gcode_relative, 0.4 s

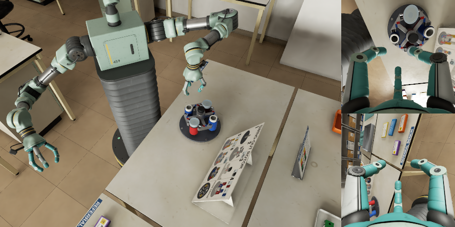R 504 -470 231, 78 25 -58, -55 -18 -82, 63, tips 0 -39 147, 35 20 147, -35 20 147. L 352 289 279, 0 0 -100, 52 85 0, 59, tips 0 37 147, 32 -19 146, -32 -19 147. Base. Camera 1154 -73 1159, -61 18 -78, 33 94 -4

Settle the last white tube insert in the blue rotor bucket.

M2
